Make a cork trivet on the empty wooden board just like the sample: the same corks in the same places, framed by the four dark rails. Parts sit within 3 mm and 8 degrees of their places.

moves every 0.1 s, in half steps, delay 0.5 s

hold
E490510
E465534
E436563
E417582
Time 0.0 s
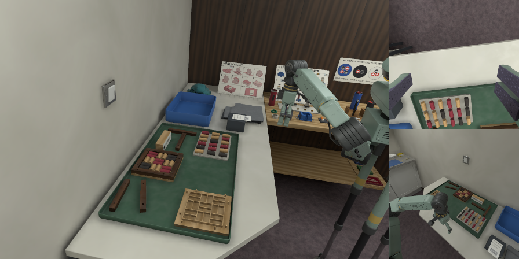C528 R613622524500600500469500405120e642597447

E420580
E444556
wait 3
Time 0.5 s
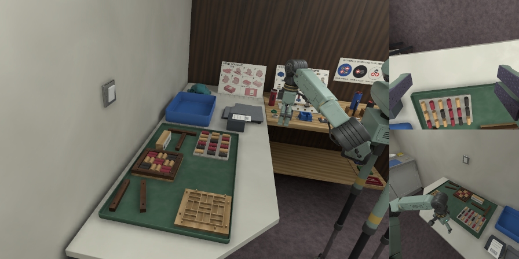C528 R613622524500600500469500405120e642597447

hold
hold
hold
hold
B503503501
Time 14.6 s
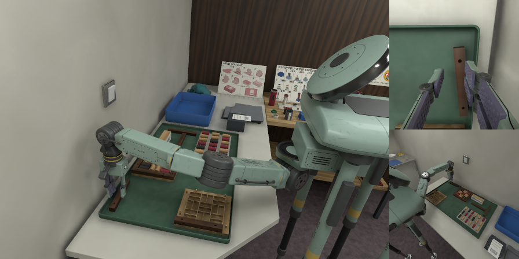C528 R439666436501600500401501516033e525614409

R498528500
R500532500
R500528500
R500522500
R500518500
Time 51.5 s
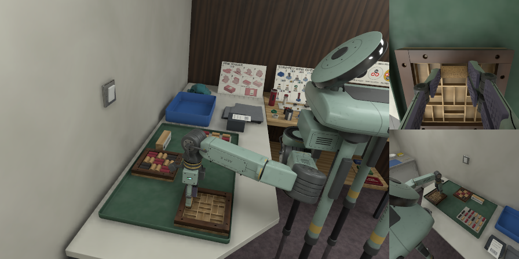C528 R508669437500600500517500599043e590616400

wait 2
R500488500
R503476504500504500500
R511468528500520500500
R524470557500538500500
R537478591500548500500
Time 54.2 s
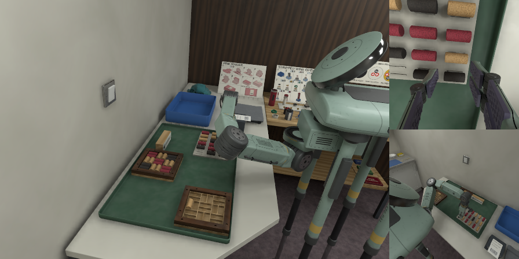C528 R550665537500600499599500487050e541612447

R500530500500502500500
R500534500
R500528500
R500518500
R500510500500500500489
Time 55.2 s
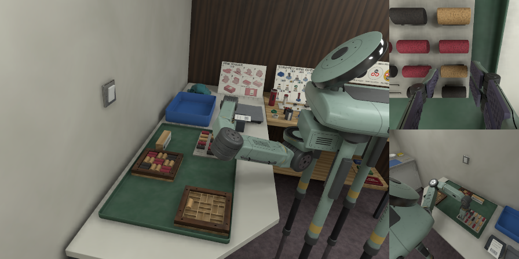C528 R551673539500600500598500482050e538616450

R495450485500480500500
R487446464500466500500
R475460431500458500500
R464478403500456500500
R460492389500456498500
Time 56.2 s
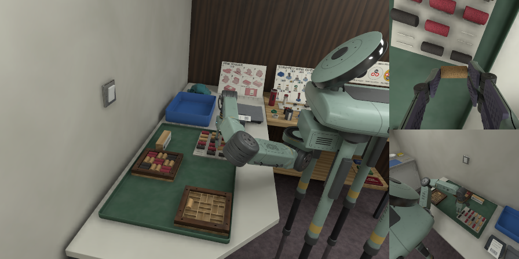C528 R545660522500600501599500516043e548611435

R459500387498456500500
R459500385498456500500
R459502387498458500500
R460502389498458500500
R460502389498458500500e552492483
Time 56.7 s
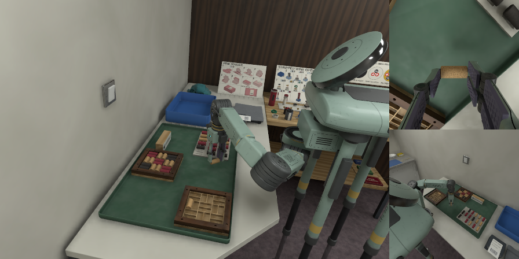C528 R534660492500600501585500553043e568616412

R460502391498456500500e551472491
R463502397498456500500e540476495
R467504408498458500500e526490495
R473508432498464500500
R481510451498468500500
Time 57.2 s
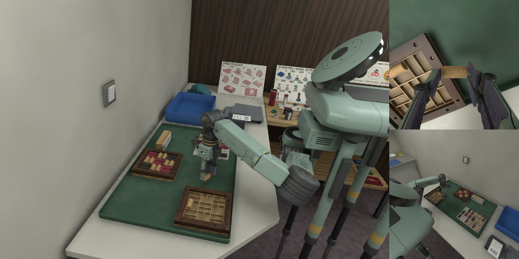C528 R523660462500600501557499582043e586619401

R490508475498482502500
hold
hold
R500500500500500500500
R500502500
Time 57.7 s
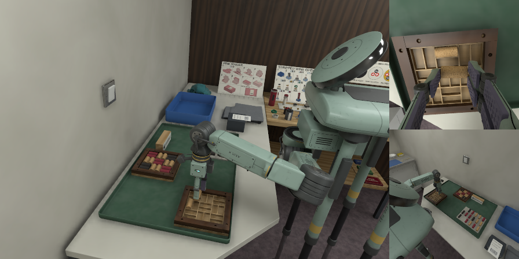C528 R515662438501600500522500597043e595615399

R500518500
R500534502
R500538502
R500532500
R500522500
R500514500500500500510
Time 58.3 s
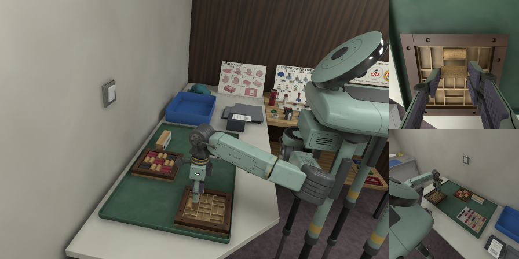C528 R514663436500600500517500599043e596616399

R500508500500500500507
hold
hold
hold
hold
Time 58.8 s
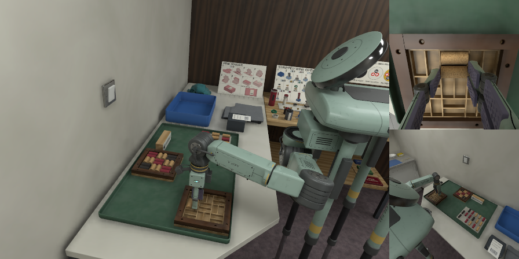C528 R514671436500600500517500599043e596619398

R500488500
R501476504500502500500
R509466525500516500500
R517464552500532500500
R527476584500538500500
R534490608500540500500
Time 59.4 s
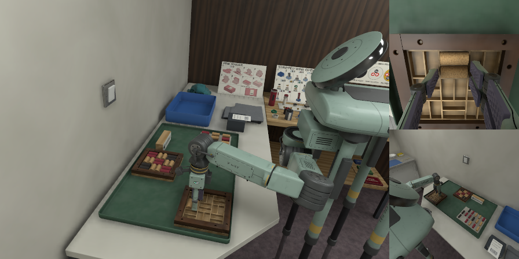C528 R514672436500600500517500599050e596620398

R537498615500540500500
R540500619502538498500
R540500619502538498500
R540500619500540500500
R538500621500540500500
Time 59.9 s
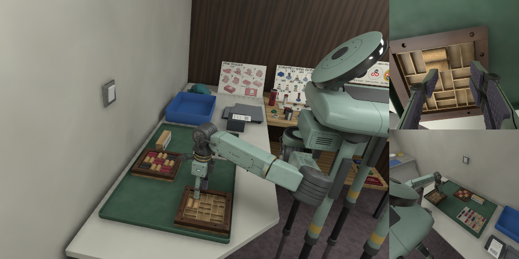C528 R518664447499600500536500593050e594616399

R538500621502540500500
R538500619502540498500
R540500619502538498500
R538500619502538500500
R538500619502538500500e406520586
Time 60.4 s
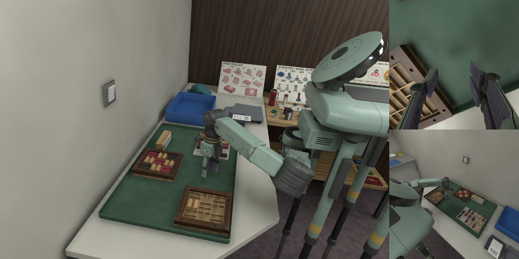C528 R528664478499600499567501574050e581613406

R540500619502540500500e404528599
R538502621502540500500
R538500619502540500500
R540500619502540500500
R536502607502538500500
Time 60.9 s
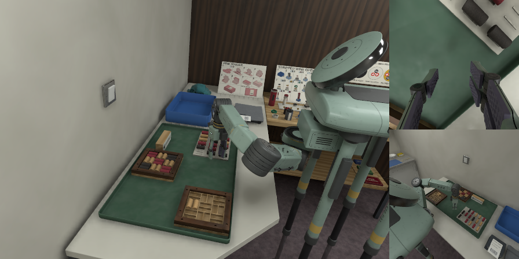C528 R538664510500600499589501545050e559608423

R532504598502538500500
R524504575502534500500
R516506554502528500500
R507504527502516500500
hold
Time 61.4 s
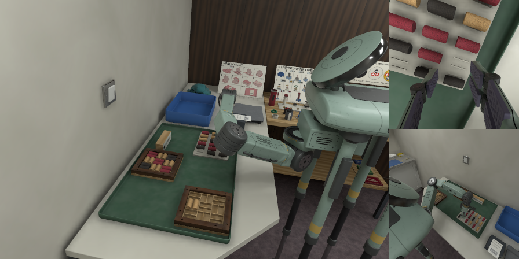C528 R549664542500600499600500510050e539610453

hold
hold
R500516500
R500530500
R500534500
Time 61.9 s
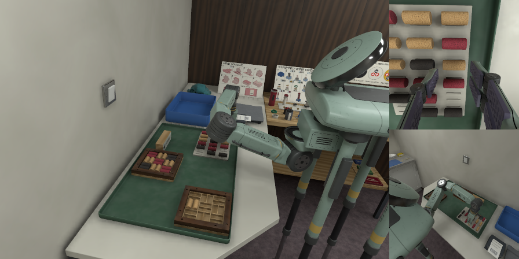C528 R555665560500600500598500482050e534610473

R500528500
R500518500
R500508500500500500489
hold
hold
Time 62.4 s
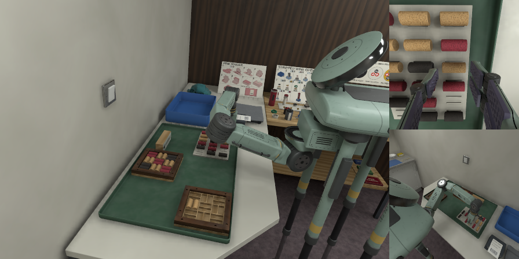C528 R554668560500600500598500482050e534612472

hold
hold
hold
hold
R500484500
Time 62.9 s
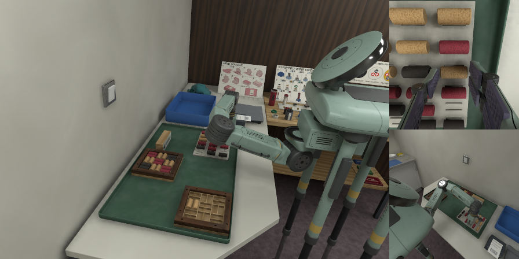C528 R555673560500600500598500482045e533613473

R499466496500498500500
R496452480500484502500
R493446459500470500500
R487458425500462500500
R479476394498460500500
R478492378498460498500e542508375
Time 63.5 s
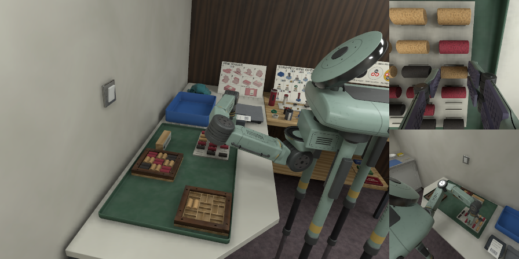C528 R555672560500600500598500482043e533613472

R477498374500460498500e552518371
R478500376498462500500e561520377
R478500376498462500500e573518385
R478502376498460498500
R477502372498460498500
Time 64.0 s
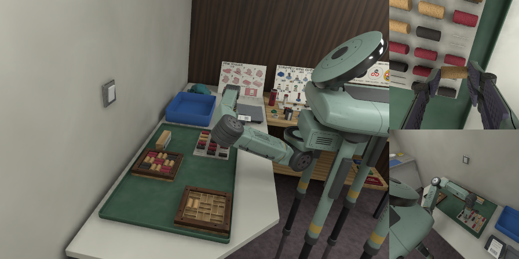C528 R552661545499600501600501508043e539607456

R480502376498460498500
R477500374498460500500
R477500374498460500500e608514432
R477500374498460500500e616494447
R477502374498460500500e610496458
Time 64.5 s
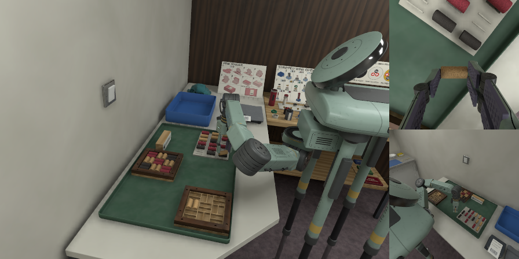C528 R546660511500600501590500544043e558613422

R477502372498460500500e596510467
R477502372500460500500e588504478
R478502378498462500500e584478491
R480502386498462500500e568480496
R482504398498460500500
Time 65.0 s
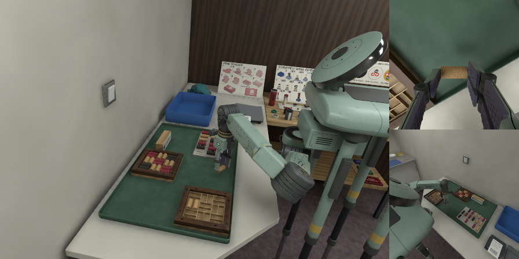C528 R540660478500600501568500573043e586617402

R484508420498464500500
R488512443498472500500
R493508473498484500500
R499504492
R500500500
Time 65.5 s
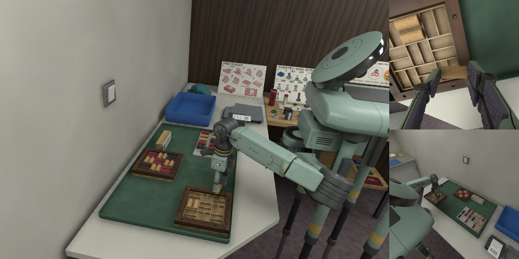C528 R535661445500600501537499593043e609616397

hold
R500502500
R500518500
R498534500
R498538500
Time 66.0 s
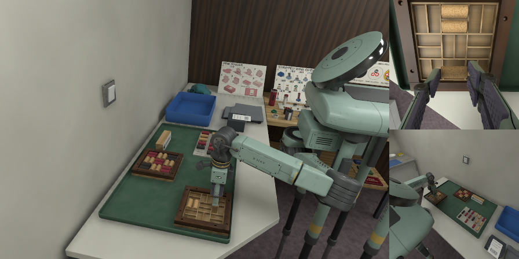C528 R532662433500600500517500599043e613617396

R500532502
R502524500
R500514500500500500510
R500506500500500500507
R500502500
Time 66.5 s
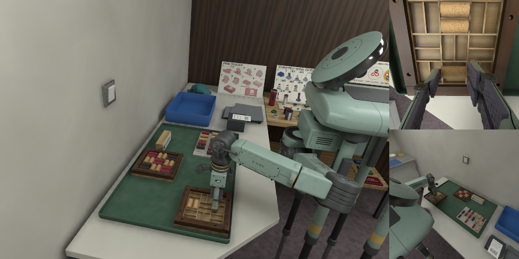C528 R532667433500600500517500599043e613618396

hold
hold
hold
R500488500
R501476504500502500500
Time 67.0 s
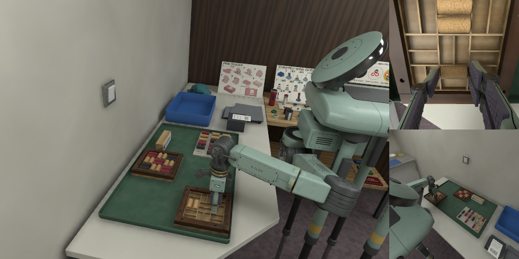C528 R532672433500600500517500599050e613621395

R499468529500516500500
R496466558500532500500
R494476591500538500500
R492490613500538500500
R492498625500540500500
R492500627502540500500
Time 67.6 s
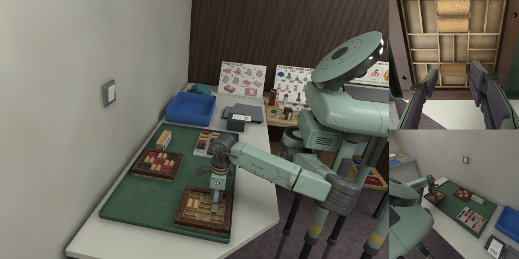C528 R532668434500600500519500598050e613620395

R492500627502538500500
R493500629502540500500
R494500625500538500500
R492500627502540500500
R492500625502540500500
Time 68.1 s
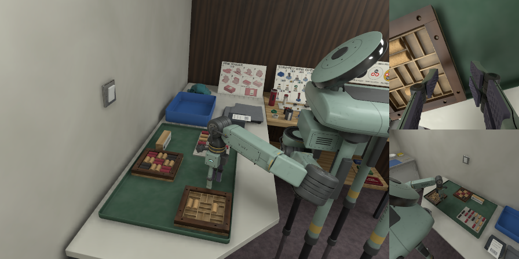C528 R530664461500600499552501585050e598615399

R492500625502538500500
R492500627502538500500
R492500625502538502500
R490500628502540502500
R490500626502540502500
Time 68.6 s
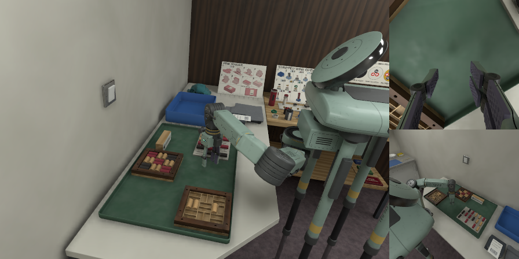C528 R528664495500600499580500560050e570611413

R492500627502540500500
R492502625500538500500
R493502617500538502500
R492504605502538502500
R494506578502534502500
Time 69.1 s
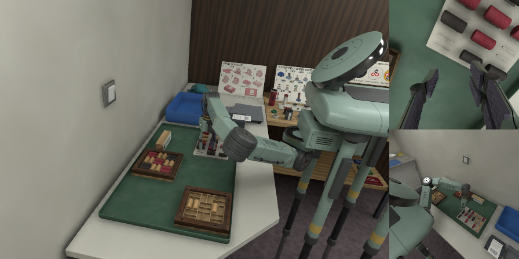C528 R526664530500600499596500528050e547608439

R493506554502528502500
R495504527502516502500
hold
hold
hold
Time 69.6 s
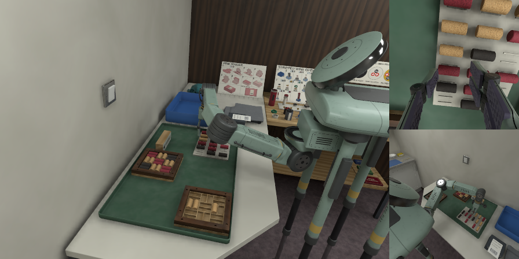C528 R525665561501600499600499492050e534610470

R498516500
R498530500
R498534500
R500526500
R502518498
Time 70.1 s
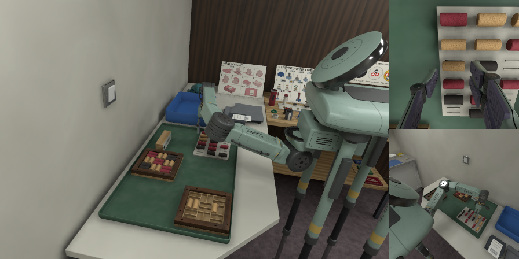C528 R524665566500600500598500482050e533612476

R500510498500500500489
hold
hold
R500498502
hold
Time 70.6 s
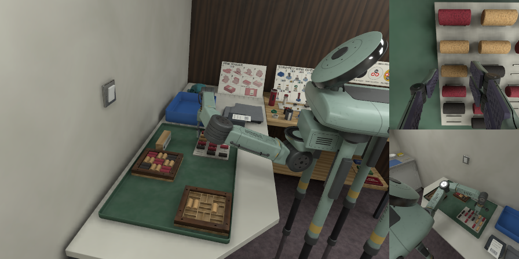C528 R524672566500600500598500482050e532615476

hold
hold
hold
hold
R500484500
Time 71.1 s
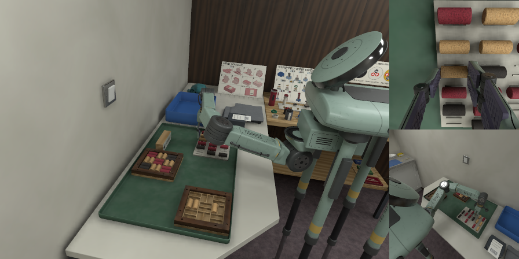C528 R524673566500600500598500482043e532616476

R501466496500498500500
R502450479500484500500
R504446455500468500500
R508458419500462500500
R512476386500460498500
R514492372500460498500
R513500370498460498500e539518379
R514502372498462498500e540538383
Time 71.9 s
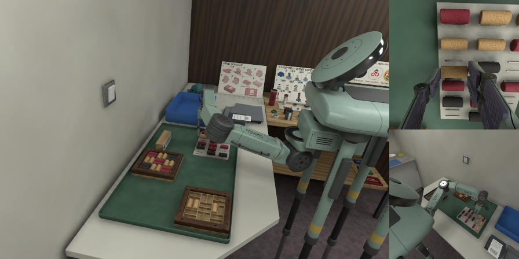C528 R524666564500600500599500487043e533612474

R511502368498460498500e554530385
R512500366498460498500
R515500369500460498500
R515502367500460498500e604500400
R513500370498462498500e608498413
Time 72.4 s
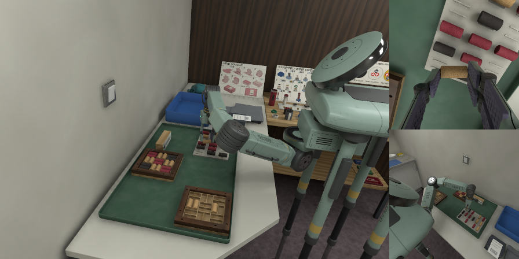C528 R527660535499600501597501523043e542609446

R513500368498462498500e612506423
R513500370500460498500
R513500370500460498500
R511500370498462498500
R511502370498462500500e608508468
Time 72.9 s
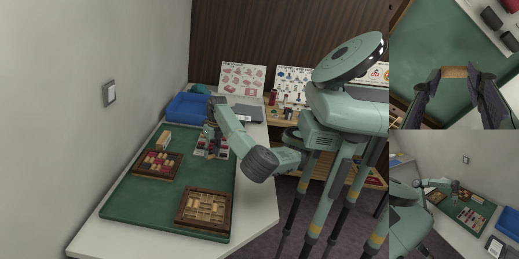C528 R531660500499600501582500557043e563613417

R513502368498460500500e610502476
R513502378498460500500
R511506390498460498500
R508510419500466498500
R504510444500472500500
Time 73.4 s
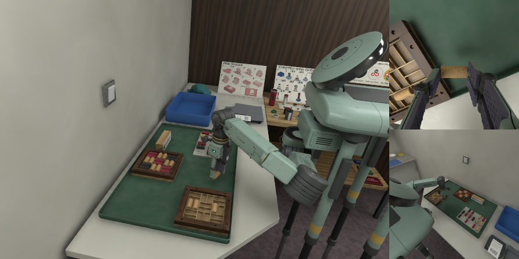C528 R535660465500600501557500582043e594618399

R501508469498484500500
hold
R500500500
hold
hold
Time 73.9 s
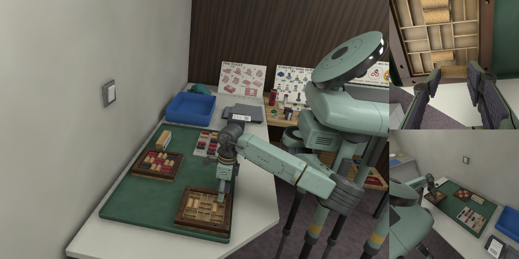C528 R538661435500600501524499597043e616620395

hold
R500518500
R500534500
R500536500
R502530500
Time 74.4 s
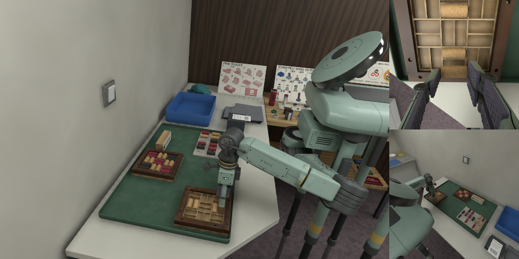C528 R538662432500600500517500599043e618620395

R502522500
R500514500500500500510
R498506500500500500507
hold
R500500500
